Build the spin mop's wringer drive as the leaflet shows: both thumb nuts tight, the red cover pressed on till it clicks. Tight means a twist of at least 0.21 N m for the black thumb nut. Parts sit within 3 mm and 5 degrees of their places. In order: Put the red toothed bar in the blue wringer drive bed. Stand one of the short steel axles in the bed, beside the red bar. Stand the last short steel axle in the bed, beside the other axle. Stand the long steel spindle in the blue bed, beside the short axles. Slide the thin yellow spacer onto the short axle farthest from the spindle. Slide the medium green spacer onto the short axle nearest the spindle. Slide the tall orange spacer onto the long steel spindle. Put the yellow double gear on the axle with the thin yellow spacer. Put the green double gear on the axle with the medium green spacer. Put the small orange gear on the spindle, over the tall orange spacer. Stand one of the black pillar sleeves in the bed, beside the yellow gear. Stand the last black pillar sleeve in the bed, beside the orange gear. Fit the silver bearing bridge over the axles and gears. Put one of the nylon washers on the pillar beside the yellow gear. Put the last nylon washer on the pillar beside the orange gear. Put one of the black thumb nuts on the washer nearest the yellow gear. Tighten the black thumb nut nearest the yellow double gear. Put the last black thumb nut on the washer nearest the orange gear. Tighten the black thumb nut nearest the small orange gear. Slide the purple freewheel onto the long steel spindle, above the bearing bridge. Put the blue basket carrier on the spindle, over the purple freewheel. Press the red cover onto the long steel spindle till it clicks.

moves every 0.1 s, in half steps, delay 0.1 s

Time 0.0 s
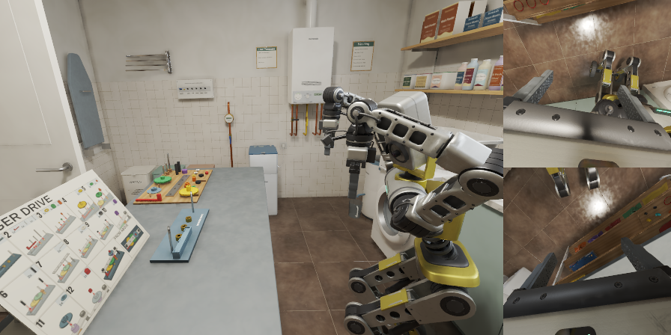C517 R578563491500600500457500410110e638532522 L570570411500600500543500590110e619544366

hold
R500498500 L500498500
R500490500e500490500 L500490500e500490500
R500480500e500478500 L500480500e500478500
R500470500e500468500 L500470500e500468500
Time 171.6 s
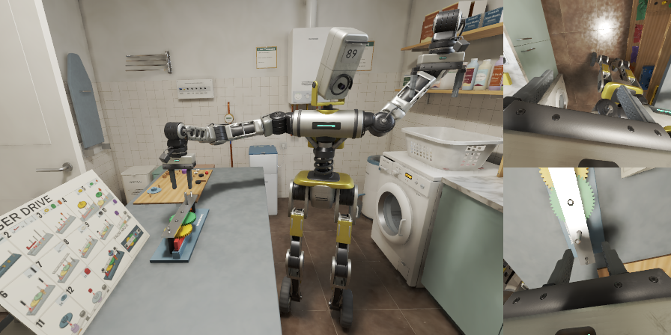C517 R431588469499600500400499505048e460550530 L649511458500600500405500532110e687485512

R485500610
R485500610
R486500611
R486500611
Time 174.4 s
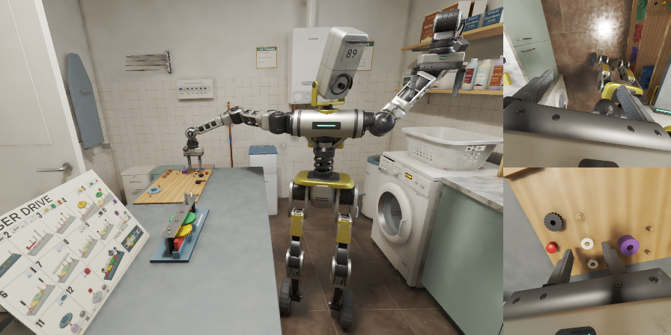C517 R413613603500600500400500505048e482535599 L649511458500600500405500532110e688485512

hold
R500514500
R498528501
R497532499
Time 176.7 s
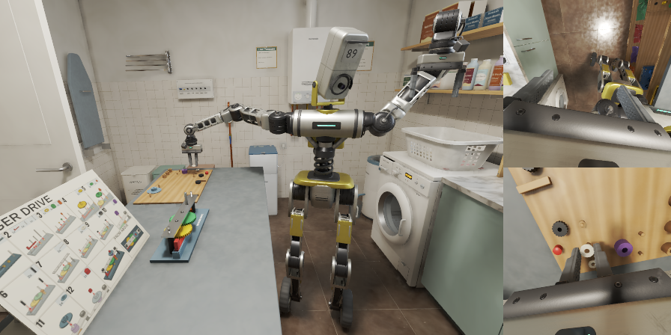C517 R413606596500600500400500505022e482531599 L649511458500600500405500532110e687485512

R521478393
R530486395
R540490396
R547492400
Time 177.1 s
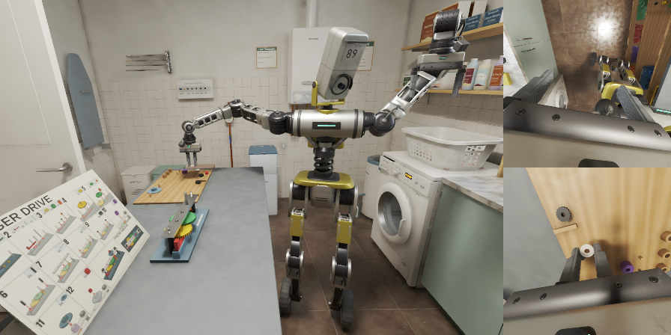C517 R417600574500600500400500505022e482525598 L649511458500600500405500532110e687485512

R554494403e497492495
R551494402499502498500e492498491
R543496398e480502480
R535498396e468510469
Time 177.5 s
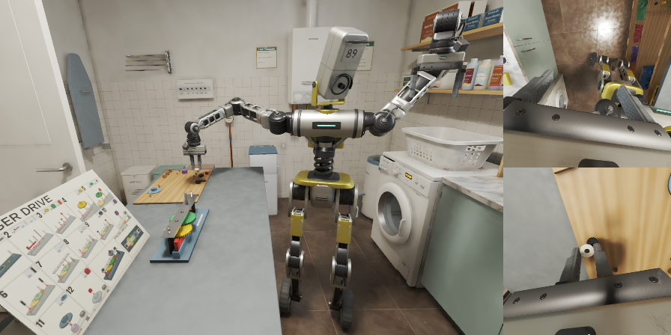C517 R427599553500600500400500505022e481523596 L649511458500600500405500532110e688485512

R531498394e463514462
R531500394e459522455
R531500394e456526447
R530500392e457534445
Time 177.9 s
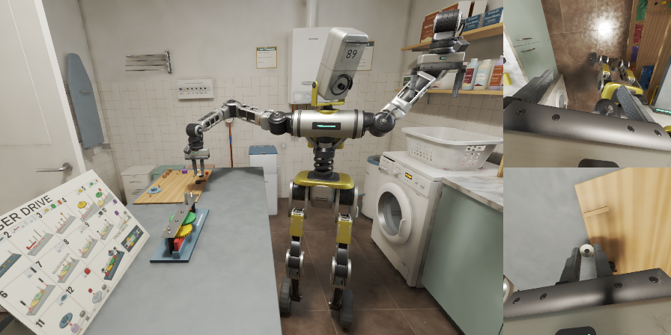C517 R435599530500600500400500506022e473526588 L649511458500600500405500532110e687485512

R531500394
R532500391
R531500394500502500500
R531500394
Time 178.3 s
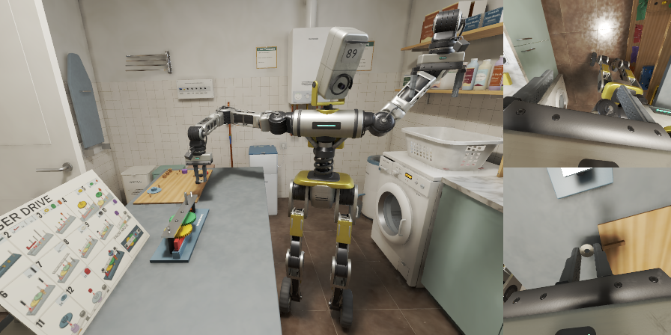C517 R442598507500600500400500506022e464534574 L649511458500600500405500532110e688485512

R531500394
R531500394
R531500394
R530500392
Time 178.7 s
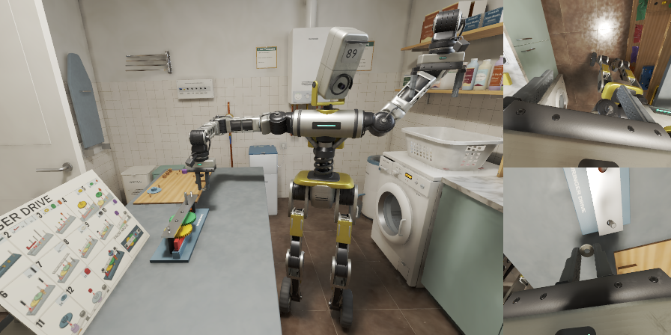C517 R448598484501600500400501507022e458545555 L649511458500600500405500532110e688485512

R531500394
R531500397
R530500402498502501500
R521500426
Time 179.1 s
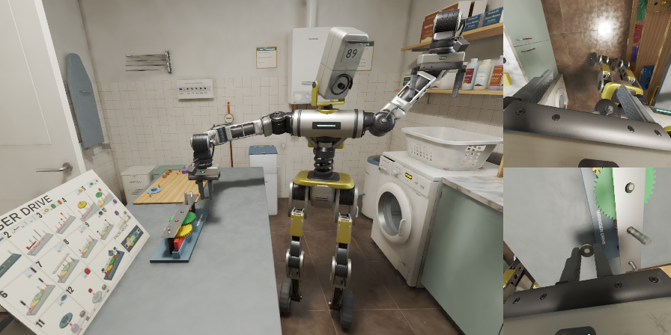C517 R455598461501600500400501507022e460552532 L649511458500600500405500532110e688485512

R510500467
R501500494
hold
hold
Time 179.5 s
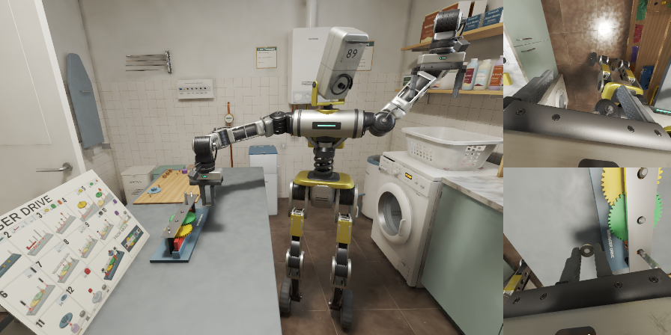C517 R458598451500600500400500508022e462553523 L649511458500600500405500532110e688485512

B500500504
B501500517
B502500535
R503500498 L503500501 B503500551
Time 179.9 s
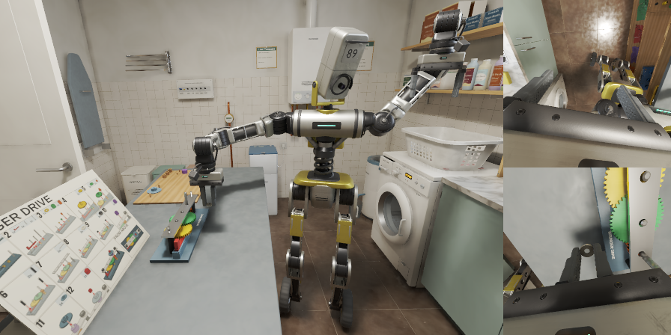C517 R459598449500600500400500506022e462553520 L651511459500600500405500530110e688485514

R504500495501498502500 B504500561
B504500564
B504500561
B503500552
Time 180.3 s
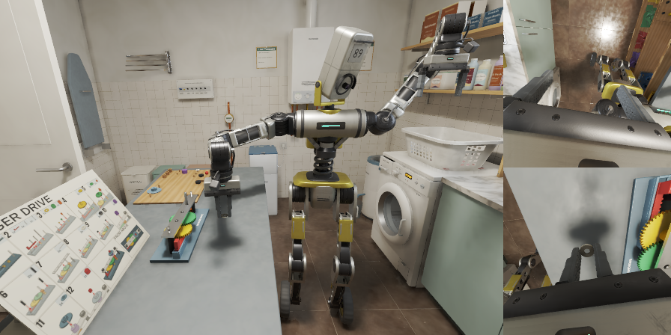C517 R477598426500600500401500488022e467553497 L663511469500600500401500513110e690485530

R498500501 B502500538
B501501520
R497500502 B505501505
R497500502499502498500 L499500498 B517500498
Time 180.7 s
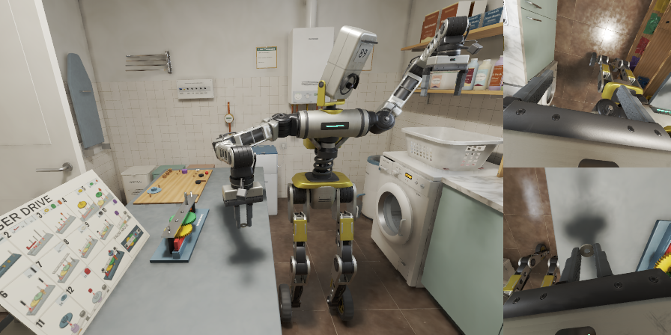C517 R490598413500600500403500476022e473553482 L671511478500600500400500501110e691485541

B533499497
B547500497
R501504494503500501500 B554500497
B553500497
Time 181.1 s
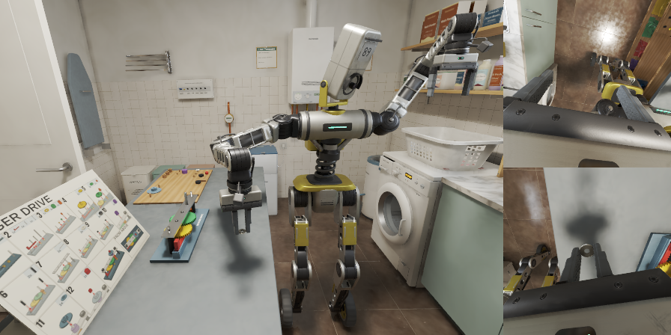C517 R489598401500600499403500478022e472553471 L670511465500600499400500502110e690485528

B545500497
B533500498
B516500499
B503500494
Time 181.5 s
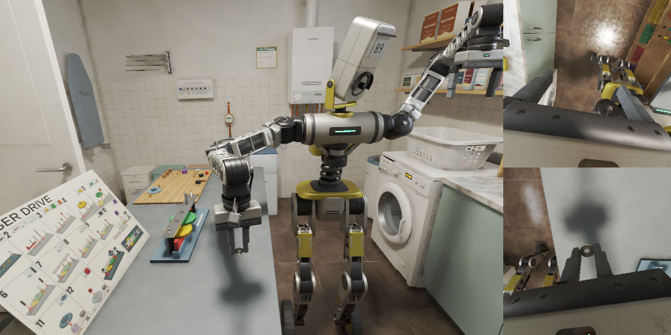C517 R487599382500600501402500478022e471553452 L669511444500600500400500503110e690485507

B498500481
R498498504 L498498504 B498500464
L497500495 B499500450
R498502501 B500500439
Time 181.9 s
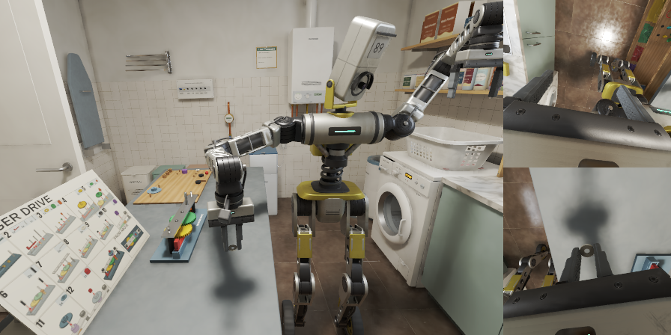C517 R481598388500600500401500484022e469553458 L666511440500600500400500508110e690485501

R498500504 B500500433
L500500500 B500500431
B500500435
B499500443
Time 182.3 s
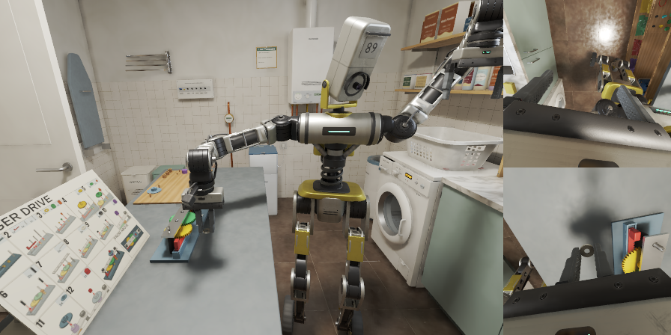C517 R460598411500600500400500503022e462553482 L652511426500600500404500527110e687485481

B499500455
R502498499 B500500470
B500500486
R501500494 L502502499
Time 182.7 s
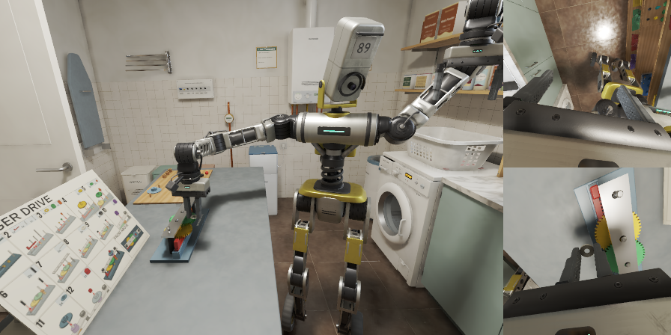C517 R449598430500600500401500517022e460553500 L640511418500600500409500541110e683485468

hold
hold
L500500500
hold
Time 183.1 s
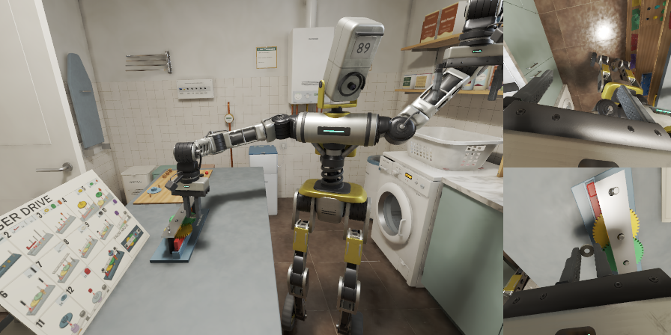C517 R448598430500600500402500517022e460553500 L640511417500600500409500541110e683485468

hold
R481480481
R459466460
R447472444
R443492442
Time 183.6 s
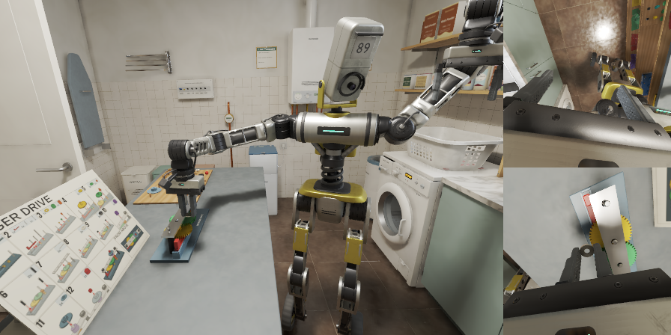C517 R444595426501600500402501518022e461551495 L640511418500600500409500541110e683485468

R447506448
R458514461
R476510477
hold
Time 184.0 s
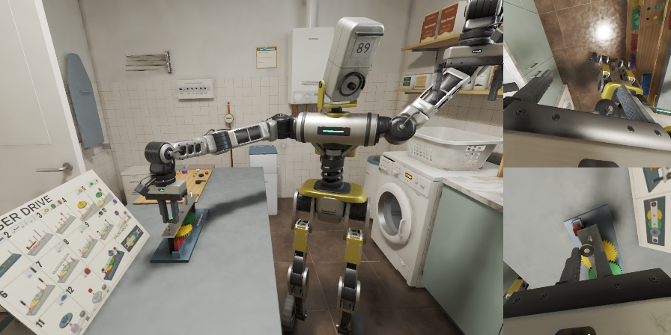C517 R434595415501600501402501518022e468547478 L640511417500600500409500541110e683485468

hold
hold
R500508500
R500514500
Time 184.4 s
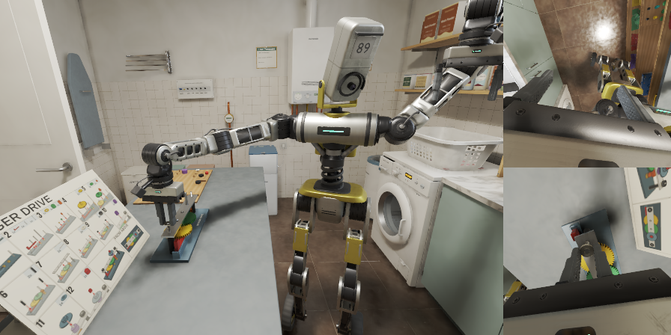C517 R432595414500600500402500518022e469547476 L640511417500600500409500541110e683485468

R500514500
R500512500
R500512500
R500510500
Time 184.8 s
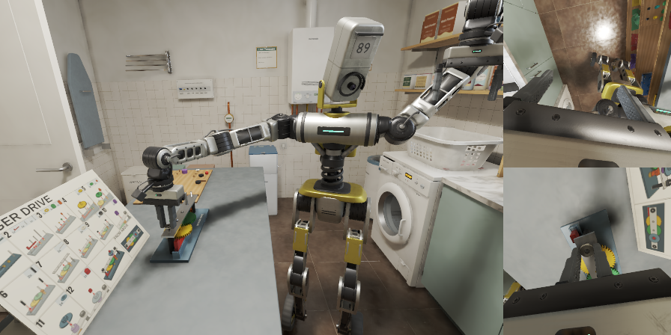C517 R432598414500600500402500518022e469548476 L640511417500600500409500541110e683485467

R500506500
hold
hold
hold
R500506500
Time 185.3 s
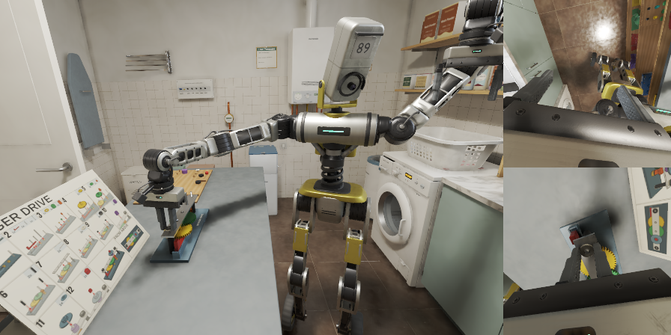C517 R432599414500600500402500518022e469549476 L640511417500600500409500541110e683485467

R500514500
R500516500
R499512498
hold
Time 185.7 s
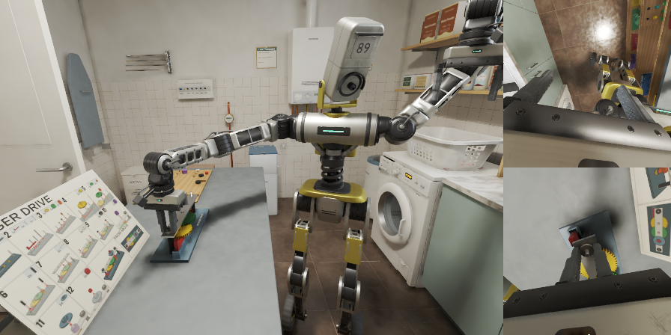C517 R432602414500600500402500518022e469550476 L640511417500600500409500541110e683485468

hold
hold
R501500502500500500515
hold
R500500500
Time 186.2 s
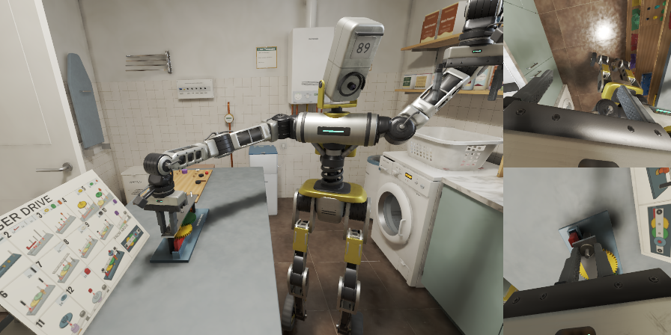C517 R433602414500600500402500517037e469550476 L640511417500600500409500541110e683485468

hold
R499478506498502501500
R498440518498508501500
R495426544497514499500
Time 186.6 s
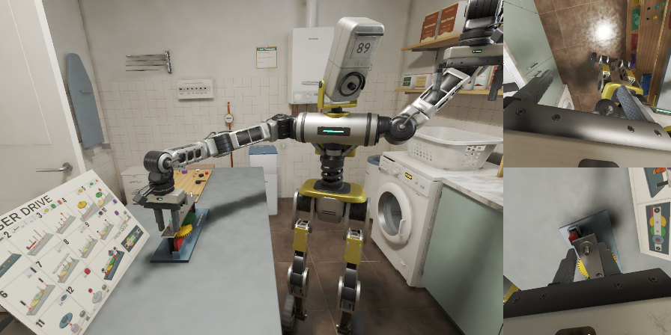C517 R432599415500600500402500519037e469549477 L640511417500600500409500541110e683485468

R494444575497522499500
R489468597496528500500
R489482605496530500500
R491488608496530500500
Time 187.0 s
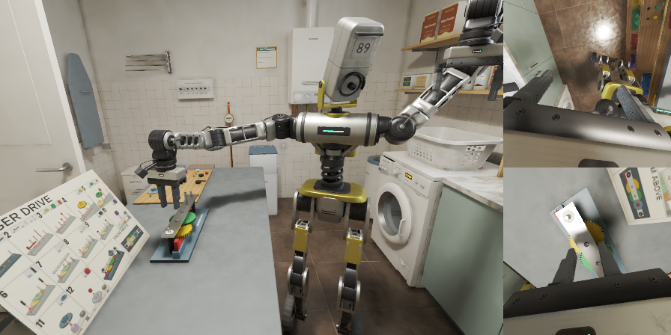C517 R431588432498600497406500535037e461548495 L640511417500600500409500541110e683485467

R491492608497530499500
R490496609498532501500
R489498607497532502500
R489498607497530502500
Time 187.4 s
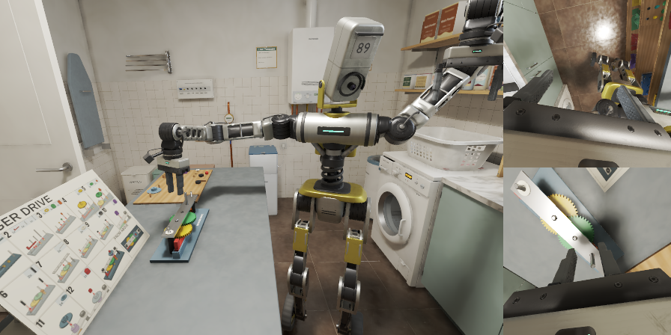C517 R429586455496600495417499556037e458546520 L640511417500600500409500541110e683485467

R489498607497530502500
R489498607497530502500
R489500607497530502500
R490500606497530502500
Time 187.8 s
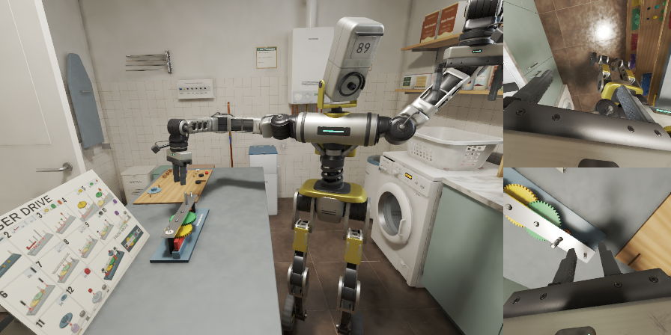C517 R426586478492599493432500573037e463539543 L640511417500600500409500541110e683485467

R490500606498530501500
R489500607498530501500e552464569
R489500607498530504500e553474563
R490500609498530504500
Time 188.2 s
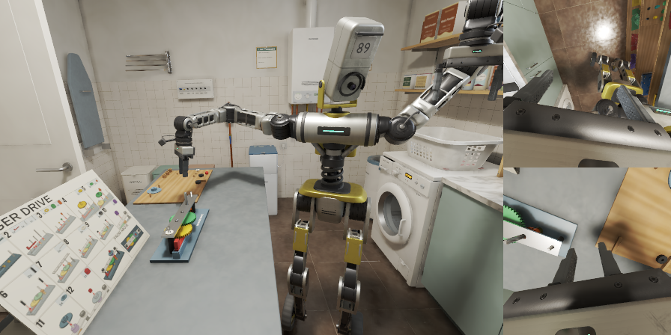C517 R424586501489599493450500587037e473529560 L640511417500600500409500541110e683485467

R490500609498530504500
R487500609500530504500
R483500606500528504500
R474500603499526503500
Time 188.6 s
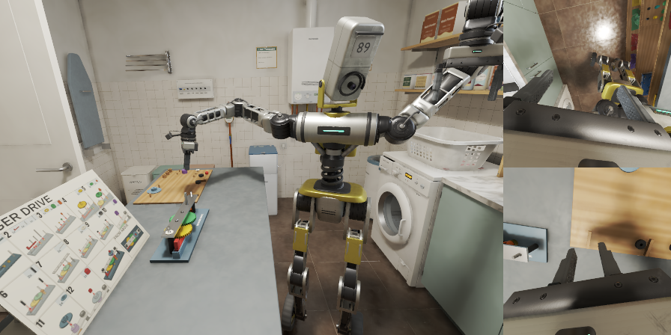C517 R422586525484599495471500596037e485524571 L640511417500600500409500541110e683485468

R457498599499524503500e515504512
R449500595500524504500e503512505
R450502596500524504500
R458500601500524504500
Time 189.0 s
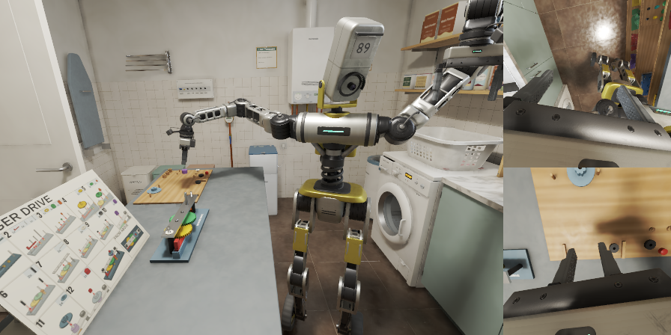C517 R413586546481598498489500599037e490524574 L640511417500600500409500541110e683485467

R466498603500524504500
R475500605500524504500
R481502607500526504500
R487506609500528504500e500516504
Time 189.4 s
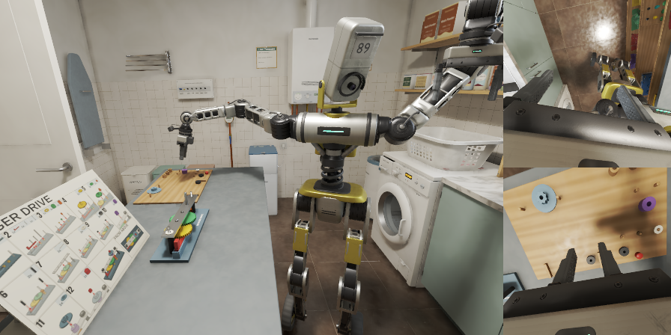C517 R406586569478598501507501600037e490525575 L640511417500600500409500541110e683485467

R494510609503528505500e503518505
R503514608503528505500e504520507
R510518608503530505500e502520506
R517528603502532503500
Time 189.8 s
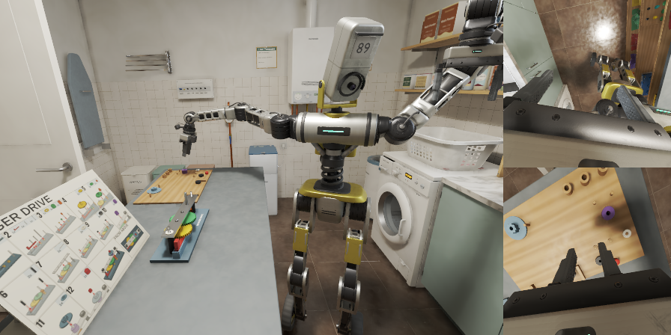C517 R406589592476597507528500596037e490529576 L640511417500600500409500541110e683485467

R521542598503534505500
R524558585503530505500
R525574567502526503500
R520580542502518503500
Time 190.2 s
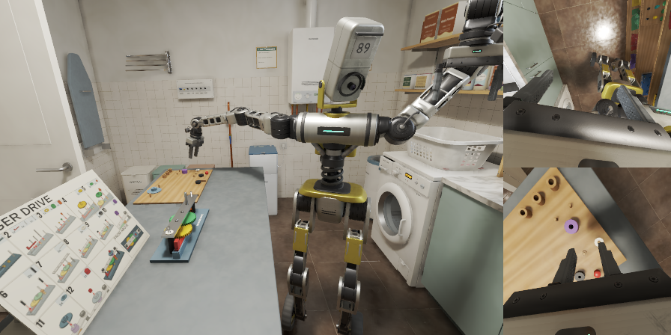C517 R411599612475596514549500587037e490535577 L640511417500600500409500541110e683485467

R514574517
R509552506
R504522502
hold
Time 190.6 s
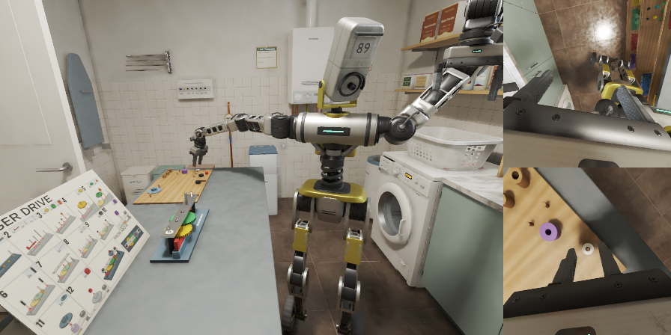C517 R413613616475595516554500584037e490543577 L640511417500600500409500541110e683485467

hold
hold
R499516498
R499530498
R497532499
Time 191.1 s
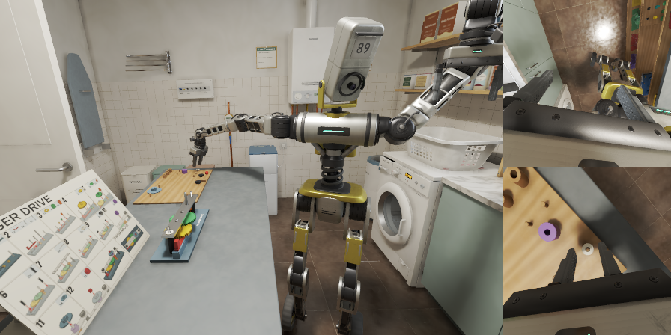C517 R413614616475595516554500584037e490544577 L640511417500600500409500541110e683485467

R499526498
R499516498
R500508500
R500504500
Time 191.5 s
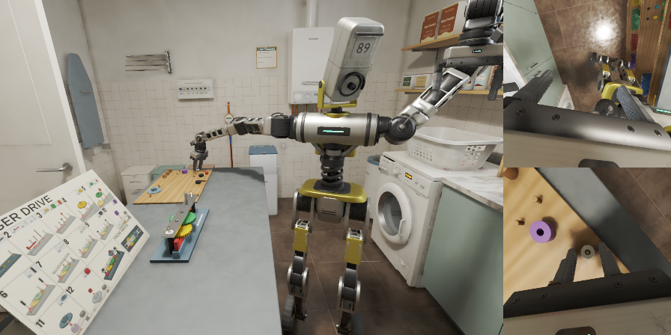C517 R413620616475595516554500584037e489547576 L640511417500600500409500541110e683485467

hold
R500500500
hold
R500500500500500500462
hold
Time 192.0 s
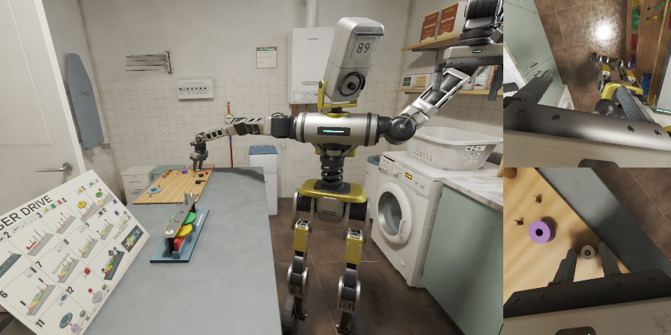C517 R413620616475595516554500584037e489548576 L640511417500600500409500541110e683485467

hold
hold
R500498500
R500482500
R500460500
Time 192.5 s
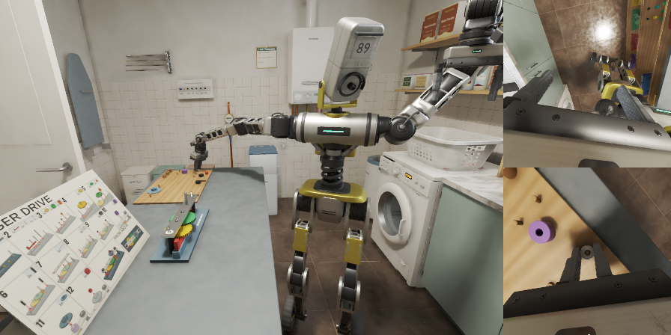C517 R413620616475595516554500584022e489547576 L640511417500600500409500541110e683485467

R494434494
R485416484
R474420457e499454498
R468436432e492462495
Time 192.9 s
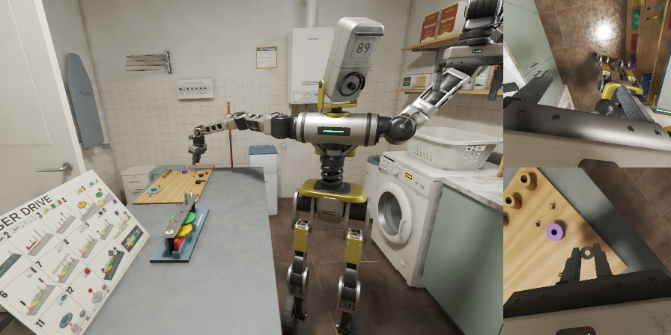C517 R411607614475595516554500584022e490539577 L640511417500600500409500541110e683485468

R470456413
R473470403
R481480398
R489486395
